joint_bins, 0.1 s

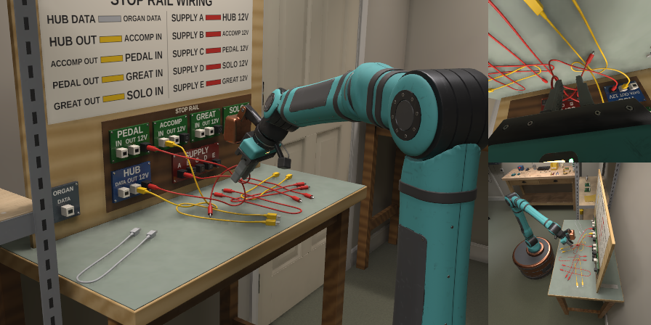R joints 40 -3 107 26 48 -46, 618 -379 961, 57 -6 -82, 11 99 0, 25. Base. Camera -80 788 1374, 49 -83 -27, -86 -51 1

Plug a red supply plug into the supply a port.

129 127 129 125 130 130 59 128 128 128
